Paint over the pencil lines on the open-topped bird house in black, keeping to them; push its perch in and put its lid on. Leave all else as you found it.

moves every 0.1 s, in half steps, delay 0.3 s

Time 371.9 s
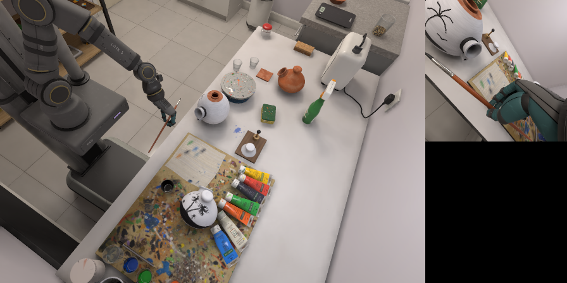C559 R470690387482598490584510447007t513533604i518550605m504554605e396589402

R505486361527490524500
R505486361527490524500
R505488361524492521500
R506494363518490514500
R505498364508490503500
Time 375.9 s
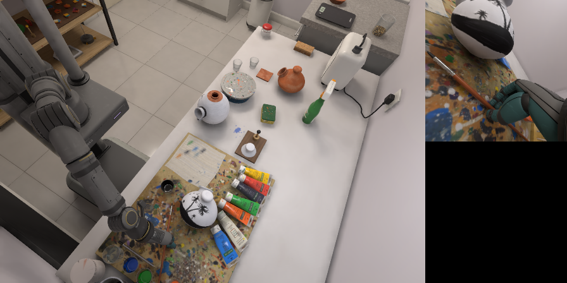C559 R477715277498599487596498474009t512531604i518551605m504556605e412625337

Rt501491500i500504500m500499500
Rt501494500i500499500
R499496499t501496500
R499492499t501500500i500501500
R500486500t500507500i500499500m500499500
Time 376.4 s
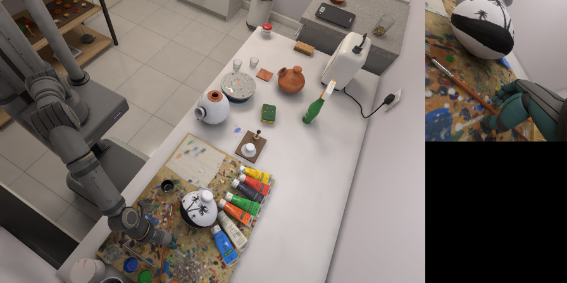C559 R478715277498599488596499474030t512519604i518562605m504561605e412625337

R499474501t500512498i500496499m500497499
R497440503t499501500i500499500m500501500
R493404504m500501500
R491380505
R490374507
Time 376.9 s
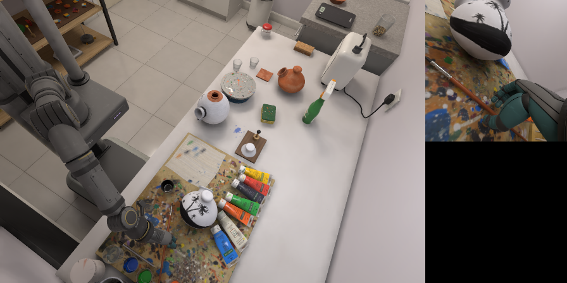C559 R477713277498599488596498474024t513522604i518559605m504559605e411624338

R490374507
R494376511501502501500
R511392533503510500500
R531414558504522499500
R551444584507532496500
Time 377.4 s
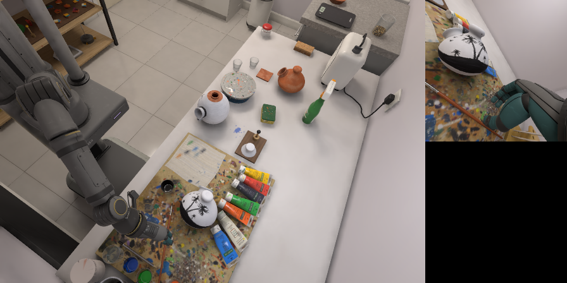C559 R476692277498599487596498473027t512520604i518560605m504559605e409610345

R563464597507538496500
R568478603509540498500
R569482604509540498500
R568482603507540496500
R567480601507540496500
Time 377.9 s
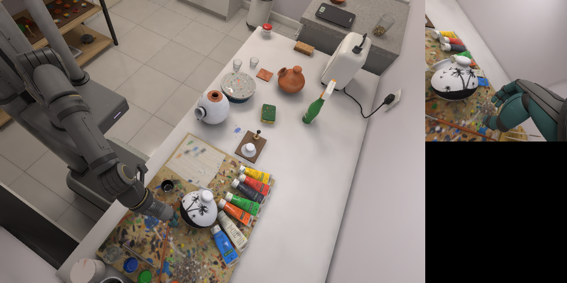C559 R482671291498600491591498458028t512520604i518560605m504559605e410600360

R561482595507538496500e538512581
R554486581507532496500e534516571
R539490559504524496500e525514552
R526494538503516497500
R513496521
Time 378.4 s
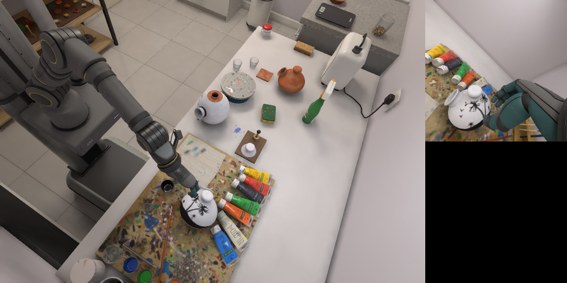C559 R497667314498600498574500433028t512520604i518560605m504559605e418599378

hold
hold
hold
hold
hold
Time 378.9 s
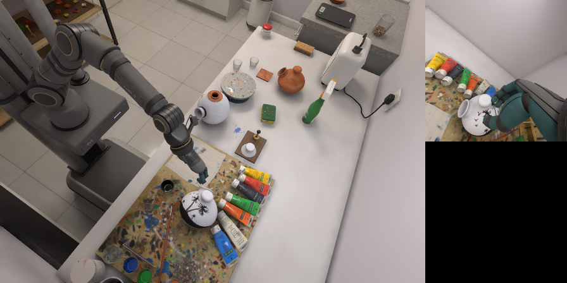C559 R502666323500600500566500424028t512520604i518560605m504559605e421601386

R499500496
hold
hold
hold
hold
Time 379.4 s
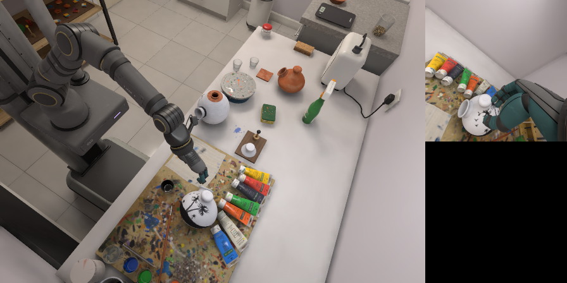C559 R502666323500600500566500425028t512520604i518560605m504559605e421601386

B502507500
B506518500
B510531500
B514543500
B516552500
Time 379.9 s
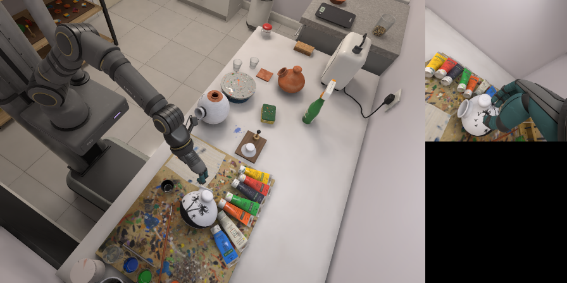C559 R503666322500600500566500425028t512520604i518560605m504559605e422601386

B518559500
B520562500
B520563500
B519560500
B517554500
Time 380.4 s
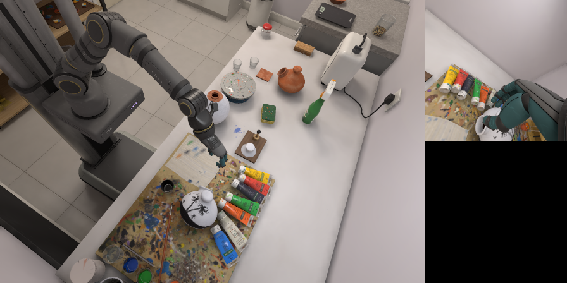C559 R520666339500600500566500425028t512520604i518560605m504559605e439601402

B514545500
B511534500
B507521500
hold
hold
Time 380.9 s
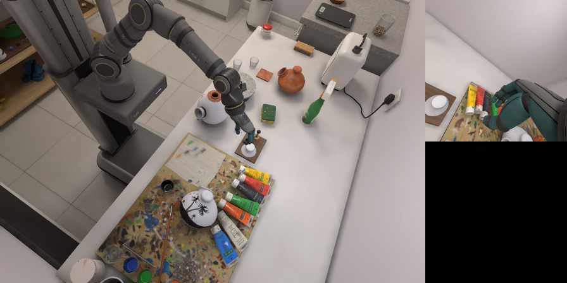C559 R541666359500600500566500425028t512520604i518560605m504559605e461601423

hold
hold
hold
hold
R500500500t500498500i500501500m500501500
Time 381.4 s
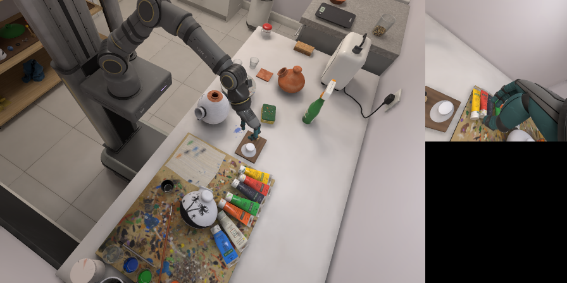C559 R546666363500600500566500425028t512520604i518560605m504559605e465601427

R504504504500502500500
R511510512500506500500m500501500
R524520524500514500500
R536530537500520500500
R548540551500528500500
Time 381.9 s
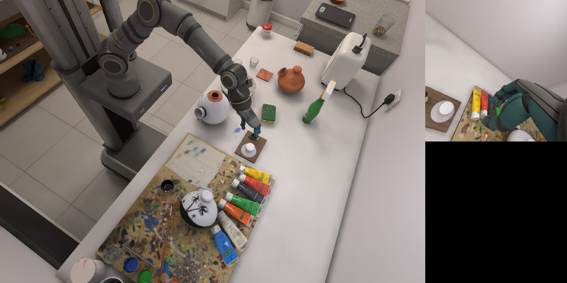C559 R547666364500600500565500424029t512518604i518560605m504560605e466602427

R556548560500532500500
R562552566500534500500
R564554566500534500500
R563556564500534500500
R558558561500532500500
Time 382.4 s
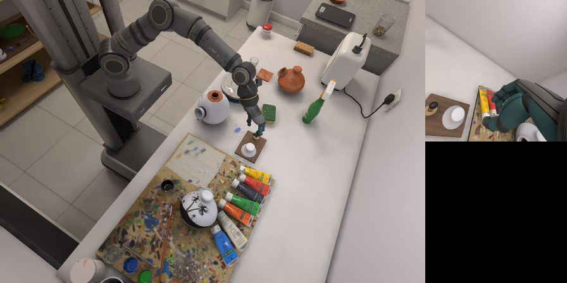C559 R555673373500600500552500415030t512518604i518561605m504560605e473610434

R542564543500524500500
R524566527501514499500
R508554509500506497500
R503538503
R500518500
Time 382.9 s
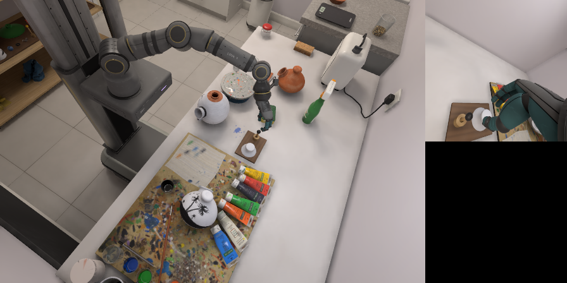C559 R567684386499600500532500405030t512518604i518561605m504560605e483631436

R499508499500500500500
hold
R499498499
hold
hold
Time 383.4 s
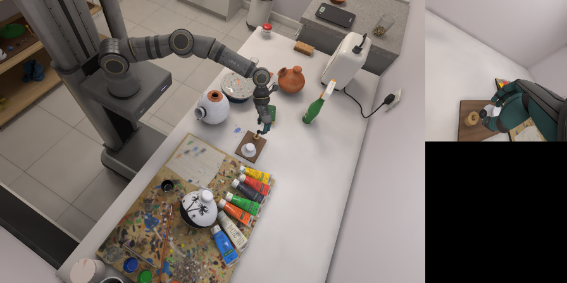C559 R569694388500600500527500404030t512518604i518561605m504560605e484636435

hold
hold
R499504499t501502500
R499512499t501506500i500497500m500498500
R499524499t501501500i500499500m500499500
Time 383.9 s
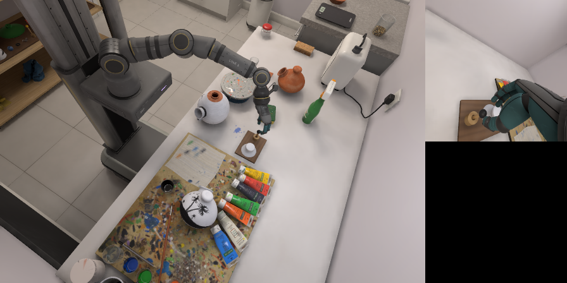C559 R569694388500600500527500404030t512518604i518561605m504560605e484636435

R499536499t500504500i500497500m500498500
R500542497t500498500i500501500m500501500
R500544497i500501500m500501500
R499536499m500501500
R499530499
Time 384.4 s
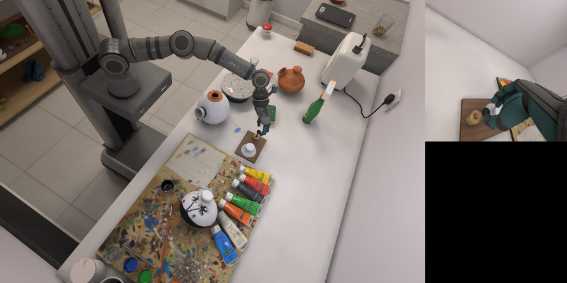C559 R569698388500600500527500404026t513521604i518559605m504559605e485637435

R499520499
R499512499
hold
hold
hold
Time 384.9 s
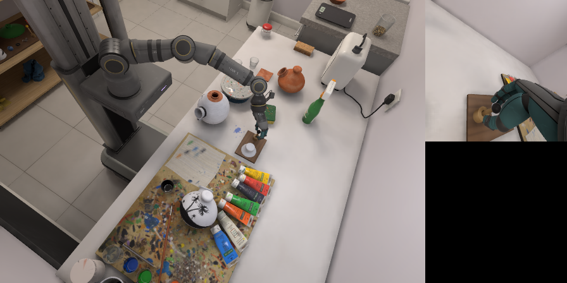C559 R569706388500600500527500404028t513519604i518560605m504560605e485642435

hold
hold
Rt500504500i500496500m500495500
hold
Rt500504500i500496500m500495500
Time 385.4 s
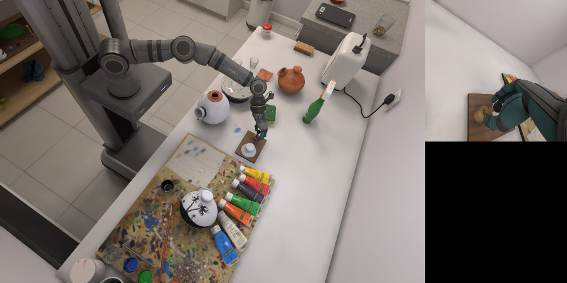C559 R569706388500600500527500404028t513519604i518560605m504560605e485642435

Rt500504500i500496500m500495500
Ri500496500m500495500
Rt500503500i500496500m500495500
Rt500503500i500496500m500495500
Rt500503500i500496500m500495500
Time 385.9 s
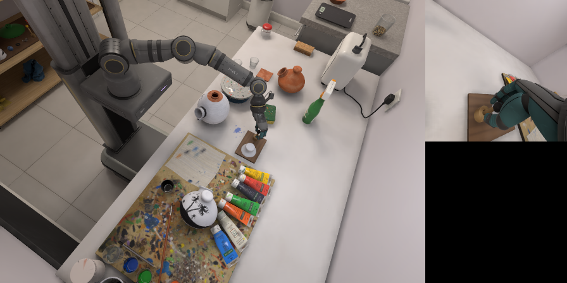C559 R569706388500600500527500404018t513524604i518555605m504554605e485642435

Rt500504500i500496500m500495500
Rt500504500i500495500m500495500
Rt500504500i500495500m500495500
Rt500504500i500495500
Rt500501499i500499499m500499499
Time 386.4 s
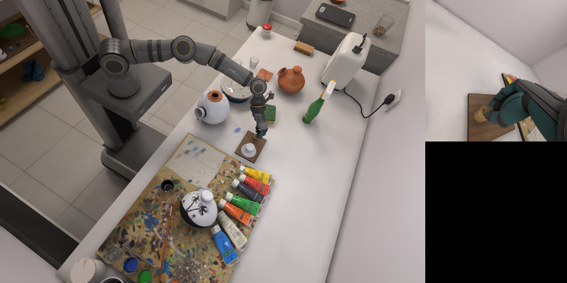C559 R569706388500600500527500404007t513528604i518549605m504546605e485642435

Rt500506498i500497498m500499499
Ri499496498
Rt500507498m500498499
Rt500506498
Ri500495498
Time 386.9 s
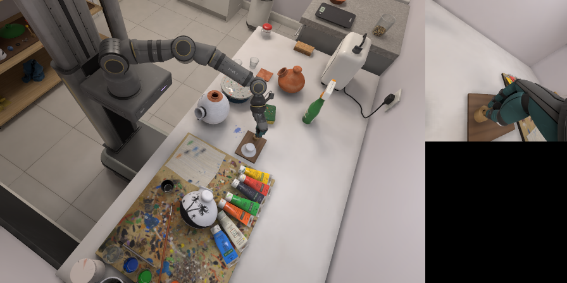C559 R569706388500600500527500404001t513531604i518546605m504543605e485642435

hold
hold
R499496499
R499492499
R499484499
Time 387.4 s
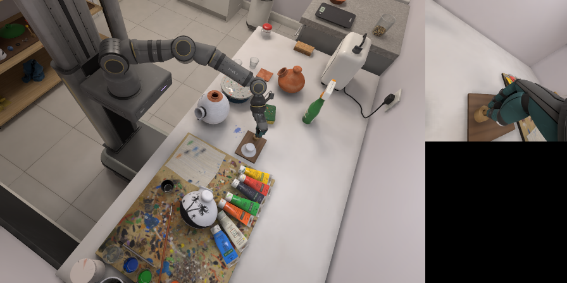C559 R569706388500600500527500404000t513532604i518545605m503543605e485642435

R499476499
R500468497
R499460499503502500500
R489440494507506502500
R474426489514512504500
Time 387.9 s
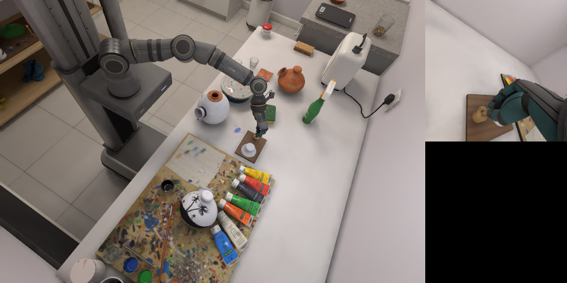C559 R569705388500600500527500404000t513532604i518545605m503543605e485641435

R456438481522520504500
R443464476529526506500
R436486474534528508500
R436492474535528509500
R436494474535530509500
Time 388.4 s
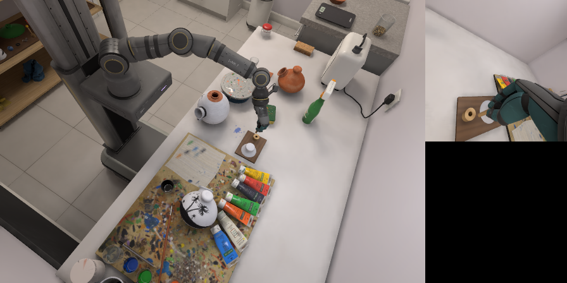C559 R565692387499600507521507403000t513532604i518545605m503543605e484632434

R436494474535530509500t501505499
R435494475534530508500e489476470
R435494475534528508500e489480470
R435494475534528508500
R435494475535528509500
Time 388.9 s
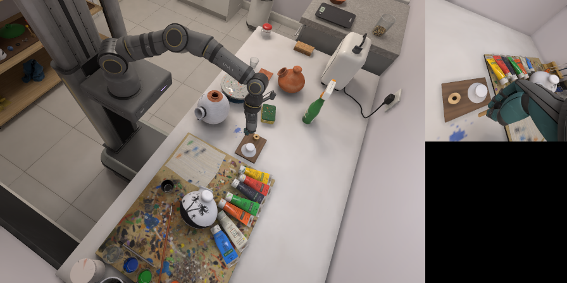C559 R553690382497595530501530405000t513532604i518545605m503543605e481624427

R435494475534530508500
R435496475534530508500
R435496475534530508500
R433496476536528508500
R436498482535528506500
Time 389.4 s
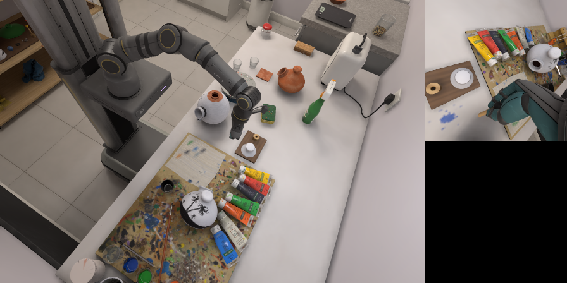C559 R537688377502583556476555420000t513532604i518545605m503543605e479620420

R436502488534528508500
R435510499534528508500
R436516509534528508500
R435520515534530508500
R437522519534530508500
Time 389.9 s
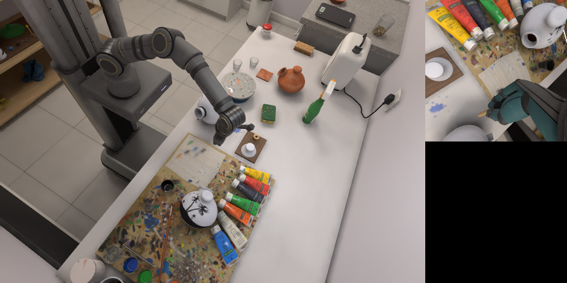C559 R523688374513566574457571444000t513532604i518545605m503543605e475617411

R437524519535530509500
R435524520535528509500
R435522520534528508500e493502480
R435522520534528508500
R436522522534528508500
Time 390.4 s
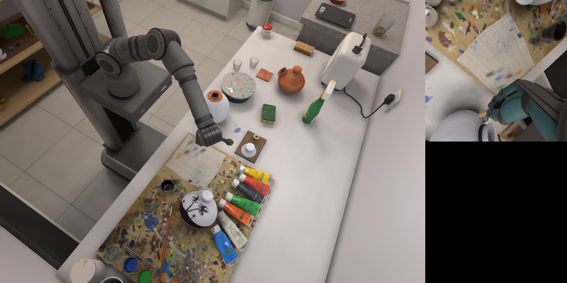C559 R510691377527547584443579475000t513532604i518545605m503543605e472615406

R436524522534528508500
R436524522534528508500
R436524522534528508500
R446526524535530506500
R459530526534528508500t502506498i499496499
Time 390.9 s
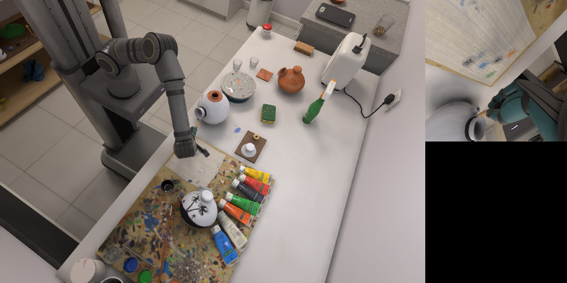C559 R498695381542528586437578505000t513532604i518545605m503543605e470616401

R484538530531526507500
R505542530527522506500
R517536525520516504500
R516526518514512504500
hold
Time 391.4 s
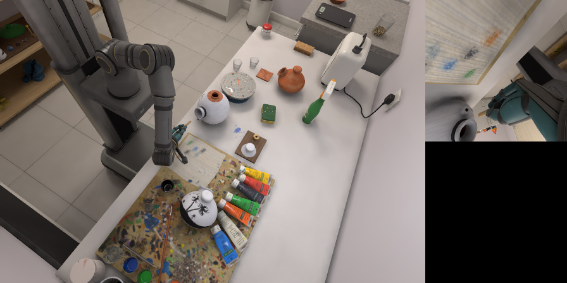C559 R486701386560510579438568539000t513532604i518546605m503543605e468621394

R504506504
hold
hold
Rt499505498i500495498m500497499
hold
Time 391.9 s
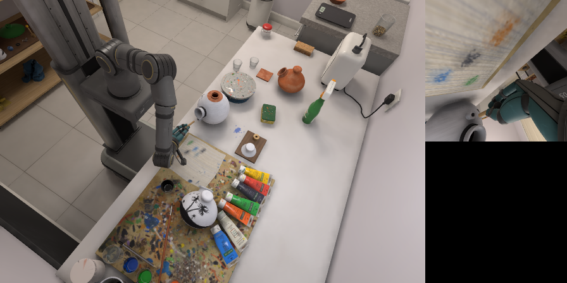C559 R489707391568502573441561553000t514533604i517546605m503542605e469626391

R503498503497500503500
R505498506494502505500
R507496507491504508500
R509496508490504509500
R509496508490504509500e510484526
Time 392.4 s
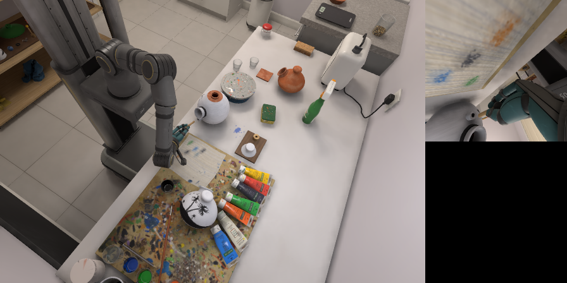C559 R489707391568503573441561553000t513532604i518545605m503542605e469626392

R509498508491504508500
R508500509494502505500
R508500509
R509500508499500501500
R508500506
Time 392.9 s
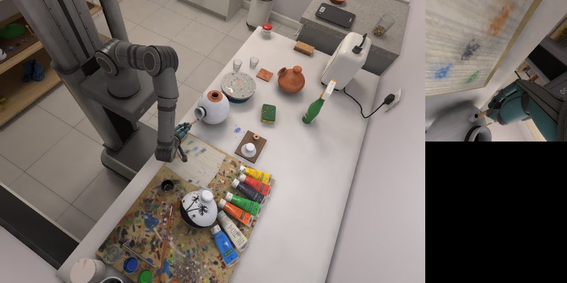C559 R491707393569512571438561550000t513532604i518545605m503541605e471622396

R507500505
R507500505
R507500505
R508500506
R507502507
